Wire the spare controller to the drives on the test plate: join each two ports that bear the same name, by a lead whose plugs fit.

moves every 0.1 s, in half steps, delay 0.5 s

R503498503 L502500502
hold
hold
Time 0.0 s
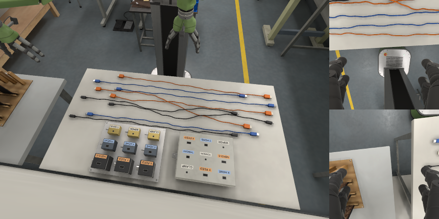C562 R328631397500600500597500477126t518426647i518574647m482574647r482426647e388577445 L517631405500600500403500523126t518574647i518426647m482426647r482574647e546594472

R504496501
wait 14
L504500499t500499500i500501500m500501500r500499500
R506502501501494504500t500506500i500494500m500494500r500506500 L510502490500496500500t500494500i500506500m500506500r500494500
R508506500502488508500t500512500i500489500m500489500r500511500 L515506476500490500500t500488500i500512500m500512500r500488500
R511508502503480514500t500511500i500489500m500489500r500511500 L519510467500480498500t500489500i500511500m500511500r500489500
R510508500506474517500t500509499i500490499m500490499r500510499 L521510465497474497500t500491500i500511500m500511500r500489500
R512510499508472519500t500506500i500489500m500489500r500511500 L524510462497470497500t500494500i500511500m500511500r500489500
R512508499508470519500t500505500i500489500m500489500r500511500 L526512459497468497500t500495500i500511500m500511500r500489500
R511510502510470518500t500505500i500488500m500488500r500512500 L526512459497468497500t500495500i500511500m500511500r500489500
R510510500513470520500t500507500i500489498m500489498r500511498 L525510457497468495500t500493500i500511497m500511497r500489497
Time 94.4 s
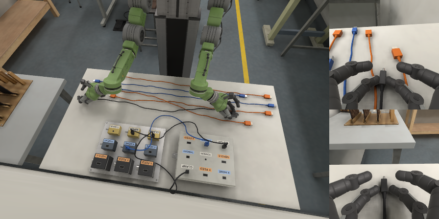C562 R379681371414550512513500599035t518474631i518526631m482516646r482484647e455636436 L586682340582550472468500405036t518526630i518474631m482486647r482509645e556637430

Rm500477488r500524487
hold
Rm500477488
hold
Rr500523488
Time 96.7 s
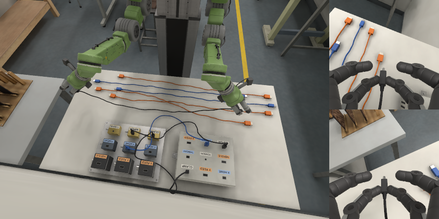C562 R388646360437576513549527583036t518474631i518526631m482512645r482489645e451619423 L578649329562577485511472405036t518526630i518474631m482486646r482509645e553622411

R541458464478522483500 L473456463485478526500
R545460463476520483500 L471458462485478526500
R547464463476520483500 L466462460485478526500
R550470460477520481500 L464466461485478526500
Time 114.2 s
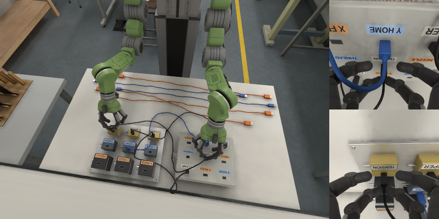C562 R431672320492586449599501485036t518474631i518526631m482508644r482491644e453644422 L538664284492586449599500485036t518526630i518474631m482491644r482509644e552635388

Lm500488498r500512498
Lm500488497r500512497
Lm500487498r500513498
Lm500492502r500508502
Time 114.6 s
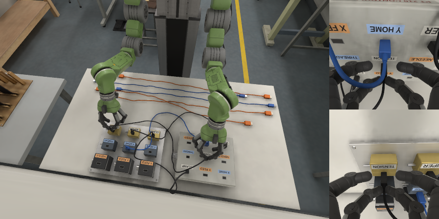C562 R431671320492587450599501485035t518474631i518526631m482508645r482491645e453643422 L538664284492587450599500485036t518526630i518474631m482491644r482509644e552634388

Lm500498504r500503504
Lm500501504r500499504
hold
Lm500502501r500498501
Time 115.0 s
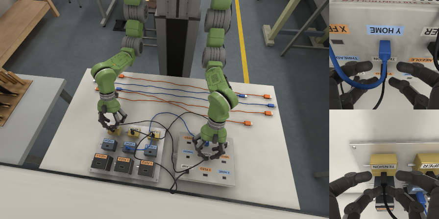C562 R432671320492587451599501485035t518474631i518526631m482508645r482491645e453643422 L538664284492587451599500485036t518526630i518474631m482480641r482520641e552634388

Lr500499501
Lm500501501
hold
Rm500500498r500501498
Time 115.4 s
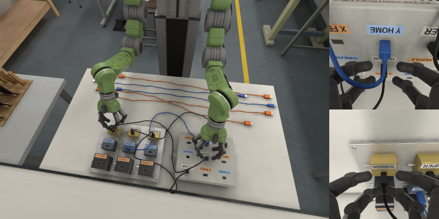C562 R431671320492587451599501485035t518474631i518526631m482508645r482491645e453643422 L538664284492587451599500485036t518526630i518474631m482477646r482522646e552634388

Rm500512498r500488498
Rr500488497
Rm500513498r500487497
Rm500508502r500492502
Rm500503503r500498504
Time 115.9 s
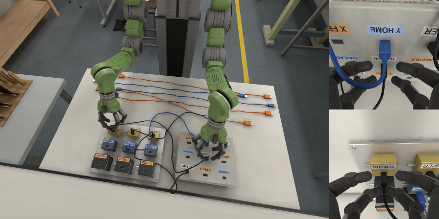C562 R431671320492587451599501485035t518474631i518526631m482508645r482491645e453643422 L538664284492587451599500485035t518526631i518474631m482479647r482522647e552634388

Rm500500503r500501504
Rm500498502r500503502 L500498502
Rr500502501
hold
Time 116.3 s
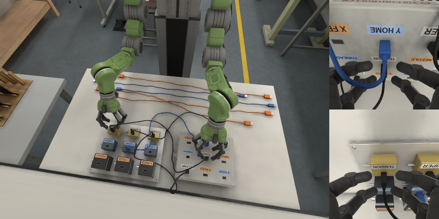C562 R432671320492587451599501485036t518474631i518526631m482522643r482477642e453643422 L538664284492587451599500485036t518526631i518474631m482479647r482522647e552634388

hold
hold
hold
R503480512 L503480512
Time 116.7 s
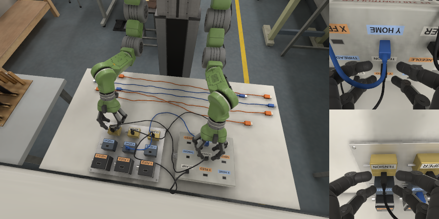C562 R432671320492587451599501485035t518474631i518526631m482522646r482478646e453643422 L538664284492587451599500485036t518526630i518474631m482479647r482522647e552634388

R503462522502498502500 L507462523502504498500
R498450529510490508500e497488486 L511452530508510490500
R497446531520484514500 L515450529514516480500
R495446530524480517500 L519450529517520476500
R493448530527478519500 L525452529519520475500
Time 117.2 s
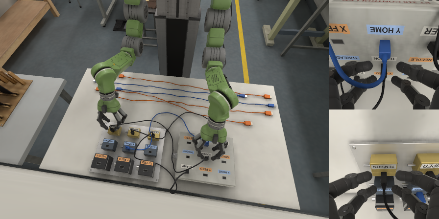C562 R432671320492587451599501485035t518474631i518526631m482521646r482479646e453643422 L538663284492587451599500485036t518526630i518474631m482479647r482522647e552634388

R489448531527478519500 L529454530521522475500
R488448536527478519500 L534460533521522475500
R484452538527476520500 L538468532521522475500
R480458539527476520500 L544476531520522473500
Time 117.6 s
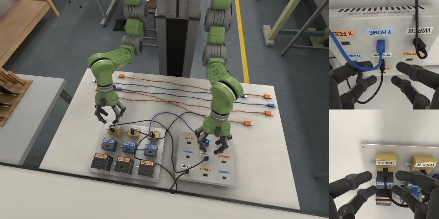C562 R431660327490590458599509494035t518474631i518526631m482521646r482479646e453639419 L541654290497590457597492476036t518526630i518474631m482479647r482521647e552629386

R474466541527478519500 L547484528520522473500
R471476542527478519500 L549494526520522473500
R467486542525478521500 L550502521519522475500
R467496542525478521500 L550508519519522475500
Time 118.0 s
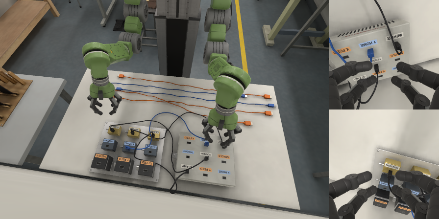C562 R429651333484594471597520511035t518474631i518526631m482521646r482479646e453632416 L546646296506595468590481461036t518526631i518474631m482479647r482521647e551622384

R467506542527478519500 L550512519519522473500
R466512539527478519500 L547514518519522473500
R466516539527478520500 L547518516519522473500
R469520536525478521500 L545520516519522473500
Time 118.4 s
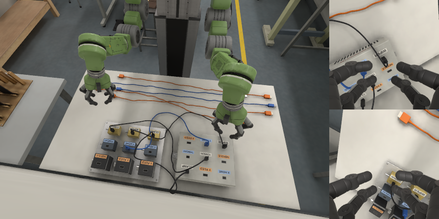C562 R423644342474595486590529532035t518474631i518526631m482521646r482479646e453622417 L557643302521596480577471444036t518526630i518474631m482479647r482521647e552616384

R472524537525478519500 L545522516519522473500
R474524537525478519500 L543522517519520475500
R474524539525478521500 L541524519519520475500
R476524538525478521500 L539524520519522473500
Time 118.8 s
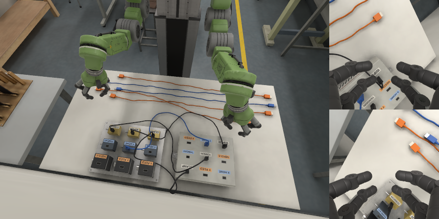C562 R415645350462592499578533552035t518474631i518526631m482521646r482479646e454619420 L568645306536593488561468427036t518526630i518474631m482479647r482521647e553614385

R478524540525478519500 L539524520519524473500
R481526541525478519500 L538524522519522473500
R483528543527478519500 L536526525519522473500
R485528542525478519500 L532528525517522476500
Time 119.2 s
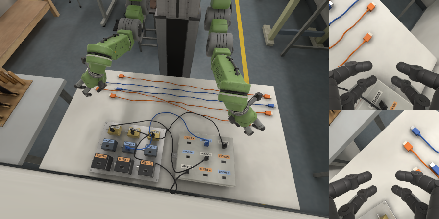C562 R408650359446584509561532573035t518474631i518526631m482521646r482479646e456622427 L579650310553585495540470413036t518526630i518474631m482479647r482521647e553616388

R487530542525478521500 L529532528517522476500
R490534539525478521500 L527536529519522473500
R492538537525478519500 L525538527519522473500
R494542536524478517500 L520542526517522476500
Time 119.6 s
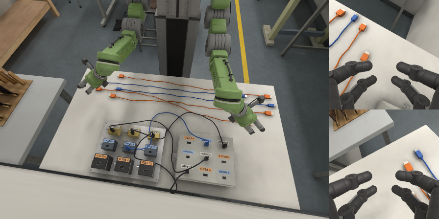C562 R403655367435574513545525585035t518474631i518526631m482521646r482479646e457625433 L587655313566575496521476405036t518526630i518474631m482479647r482521647e553620392

R493546534520482516500 L518546527514516480500
R493548532513488511500 L516548527509510486500
R496542528507494505500 L513542522505506493500
R496530519 L510532516
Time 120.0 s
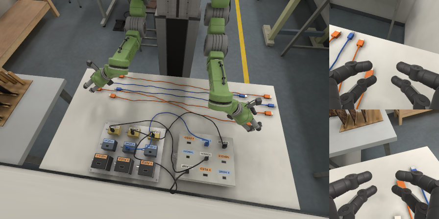C562 R399662376421560514525511596035t518474631i518526631m482521646r482479646e460631445 L594663319580560493499489401036t518526630i518474631m482479647r482521647e554629402

R499520513500500500500 L507520511
R500510508 L504510507
R499504504 L501504504
hold
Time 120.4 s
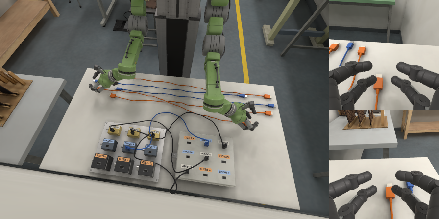C562 R398671382414550511514501599035t518474631i518526631m482521646r482479646e461634451 L598671324585551489488499401036t518526630i518474631m482479647r482521647e554633407

R500500502
hold
R500502502
R500512500 L498508500
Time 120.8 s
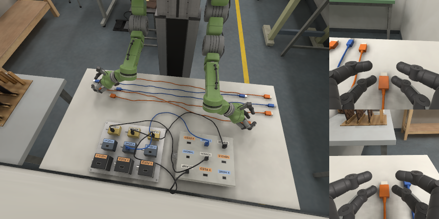C562 R397676385414550511513500599035t518474631i518526631m482521646r482479646e461635454 L600676326586550489487500401036t518526630i518474631m482479647r482521647e555636409

R500524500 L496518501
R500526502 L496522501
R500520502 L498520500
R500510502 L500512502
R500504502 L500504502500502500500
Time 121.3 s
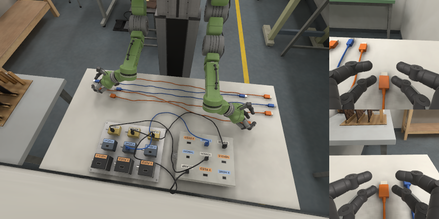C562 R397676385414550511513500599035t518474631i518526631m482521646r482479646e461636454 L600676326586550489487500401036t518526630i518474631m482479647r482521647e555636409

R500502502 L500500502
hold
hold
hold
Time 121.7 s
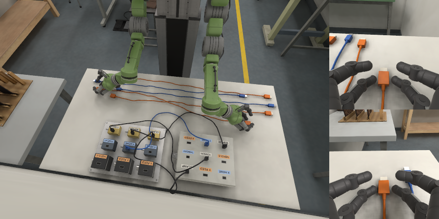C562 R397681385414550511513500599035t518474631i518526631m482521646r482479646e461637453 L599681326586550489487500401036t518526630i518474631m482479647r482521647e555637409

Lm500519496r500481496
Lm500522494r500479494
Lm500522492r500478493
Lm500525488r500475488
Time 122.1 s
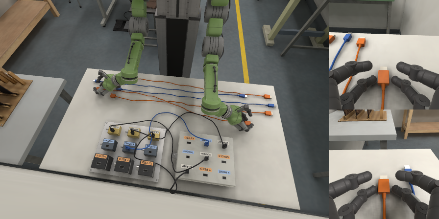C562 R397682385414550511513500599035t518474631i518526631m482521646r482479646e461637453 L599682326586550488486500401036t518526630i518474631m482479647r482521647e555637409

hold
hold
hold
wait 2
Rm500481497r500518497
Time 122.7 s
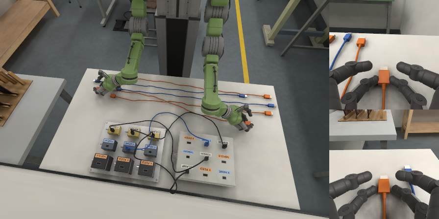C562 R397682385414550511513500599035t518474631i518526631m482521646r482479646e461637453 L599682326586550488486500401036t518526630i518474631m482484647r482516647e555637409

Rm500479495r500521495
Rm500479493r500521494
Rm500475488r500524489
hold
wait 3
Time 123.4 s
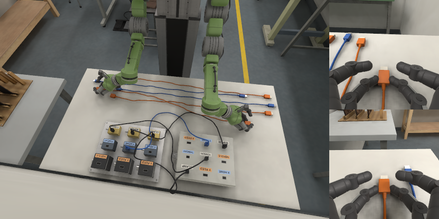C562 R397682385414550511513500599035t518474631i518526631m482516647r482483647e461637453 L599682326586550488486500401036t518526630i518474631m482484647r482516647e555637409

hold
R503480495498502498500 L495480497498498502500
R507458484495504497500 L492458492495494505500
R510440471490508492500 L487444489491488512500
R515430460483514488500 L485440489488484519500
R521426446478520483500e492466438 L480434486485480522500e501482487
R525430439475522481500e495478458 L476434485483478522500e497466468
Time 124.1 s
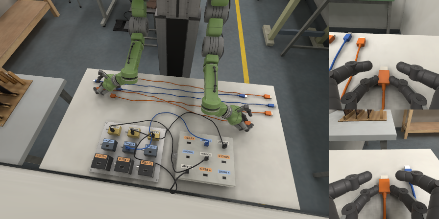C562 R397682385414550511513500599035t518474631i518526631m482516647r482484647e461637453 L599682326586550488486500401036t518526630i518474631m482484647r482516647e555637409

R528434434475524481500e492462422 L472438484483478524500e497474478
R529438430475524481500 L468438485481478525500
R531442429475524481500 L465442483483478524500
R535446428473522481500 L462442484483478524500
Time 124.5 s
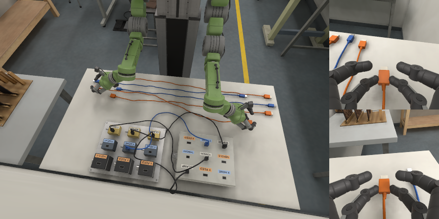C562 R400670379418555512519507598035t518474631i518526631m482516647r482484647e460634448 L596671324582557491494493400036t518526630i518474631m482484647r482516647e554633406

R537450428473522481500 L460442485483478524500
R539452428473522480500 L458446487481478527500
R541454427473522480500 L454448486481478527500
R543458427475522481500 L452452486483478524500
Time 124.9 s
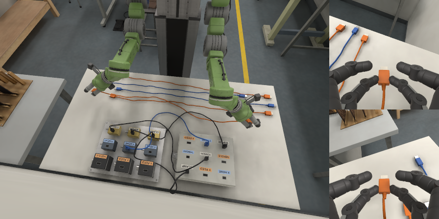C562 R406657365429569514537520591035t518474631i518526631m482516647r482484647e459626432 L590658320572569494512480403036t518526630i518474631m482484647r482516647e554627399

R545460426473522481500 L448454487483480524500
R547462426473522480500 L446458488481480525500
R550464429473522480500 L444460488481478525500
R552466431473522481500 L442464489483478524500
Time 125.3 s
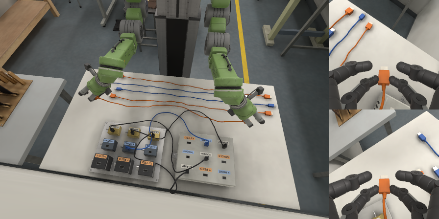C562 R414646348441580511556530577035t518474631i518526631m482516647r482484647e458617416 L581647316559581495532471410036t518526630i518474631m482484647r482516646e553619393

R556468430473520481500e508474453 L438468489483480526500
R560472429473522481500 L436470490481480527500
R564476430471522480500 L434472490481478525500
R564478432471522480500 L435478492483478524500
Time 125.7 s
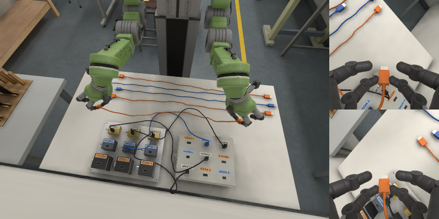C562 R426637329456590503574534558035t518474631i518526631m482516647r482484647e458607399 L568636312542590491554467422036t518526630i518474631m482484647r482516646e551610388

R566480432473522481500 L432480491483480524500
R569484433473522481500 L430486491481480525500
R571488433471522480500 L430492489481478525500
R570492431471522480500 L430502491481478527500
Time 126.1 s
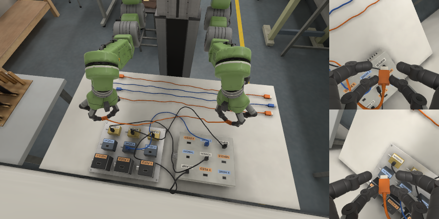C562 R439631313469595492587532538035t518474631i518526631m482516647r482484647e460602389 L554630309527595484571469437036t518526630i518474631m482484647r482516646e548608386

R570498429471522482500 L437522492481480527500
R568510429471522482500 L447544494481480525500
R563534436471522480500 L465560498481478525500
R554558447471520482500 L478572501481478525500
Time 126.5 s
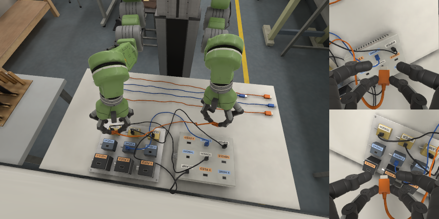C562 R452628300478596480595526520035t518474631i518526631m482516647r482484647e463601382 L540627307515596475583475451036t518526630i518474631m482484647r482516646e546610385

R535586465476516485500 L486582503483480524500
R519600483481512488500 L491586504485484522500
R507596494 L495582505491490514500
R502582500 L497570503
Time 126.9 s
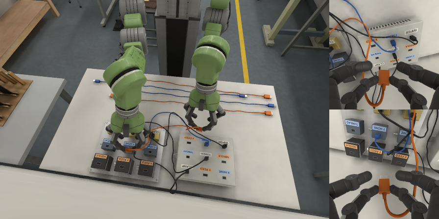C562 R469628282487592463599513497035t518474631i518526631m482516647r482484647e470601376 L525633303501593462594487470036t518526630i518474631m482484647r482516646e542627385

R498562502 L500554502
R499544504 L500538502
R499522504 L500522502
R499512504 L501512504
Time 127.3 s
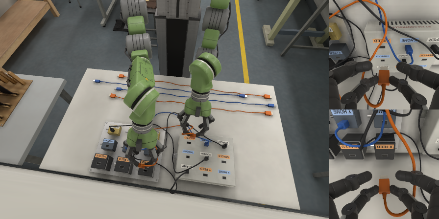C562 R476643274491588453599502485035t518474631i518526631m482516647r482484647e471608379 L522649303493588452598499483036t518526630i518474631m482484647r482516646e545640393

hold
hold
hold
hold
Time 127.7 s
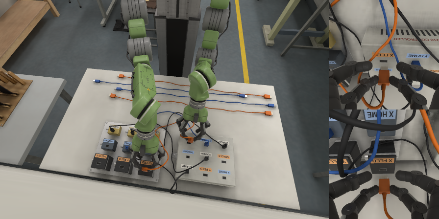C562 R476657274491587451599501484035t518474631i518526631m482516647r482484647e471614381 L522661303491587451599501484036t518526630i518474631m482484647r482516646e546644399

R497502503500502498500 L496500501498498500500
R495504503 L494502501
R495506505 L497504503
R497504505 L498504502
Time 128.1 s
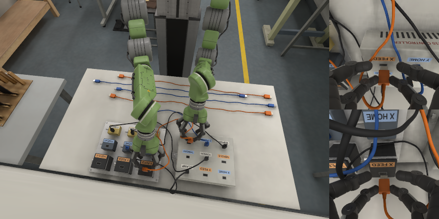C562 R476659274491587451599501485035t518474631i518526631m482516647r482484647e471614381 L522663303491587451599501484036t518526630i518474631m482484647r482516646e547645399

R499504504 L500504502
R500504502 L500504502
R500506502 L500504502
R500504502 L498506502
R499506504 L498508502
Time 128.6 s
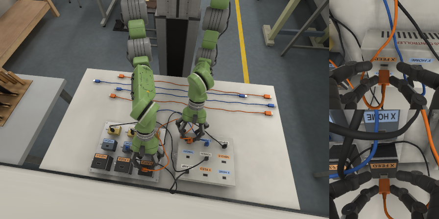C562 R475660274492587451599500484035t518474631i518526631m482516647r482484647e470615381 L521664303492586450599501485036t518526630i518474631m482484647r482516646e547645400

R498510502 L500510502
R498514502 L500514500
R500518502 L500518500
R500518502 L500516500
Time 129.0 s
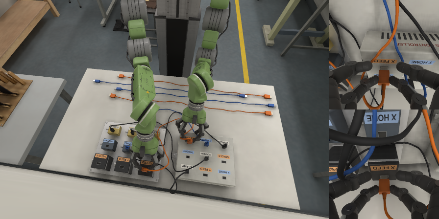C562 R475661274492587451599500484035t518474631i518526631m482516647r482484647e470615381 L522665303492586450599501485036t518526630i518474631m482484647r482516646e547646400

hold
R498506502 L500504500
R498498502 L500498500
R498498502 L500498500
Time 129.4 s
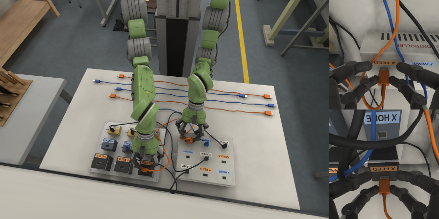C562 R475662274492586450599500484035t518474631i518526631m482516646r482484647e470615381 L521666303492586449599501485036t518526630i518474631m482484647r482516646e547646401

L498498502
hold
hold
hold
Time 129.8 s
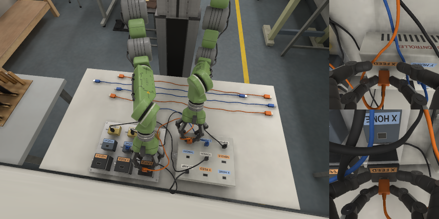C562 R475663274492586450599500484036t518474631i518526631m482515646r482484646e470615381 L521666303492586449599501485036t518526630i518474631m482484646r482516646e547646401

Lm500492500r500508500
Lm500487500r500513500
Lm500484499r500516499
L500498502m500493500r500508500
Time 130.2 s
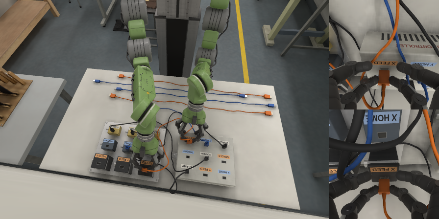C562 R475662274492587451599500484036t518474631i518526631m482515646r482484646e470615381 L521666303492586450599501485036t518526630i518474631m482484646r482516646e547646401

Lm500503501r500498501
Lm500507501r500494501
Lm500506500r500494501
hold
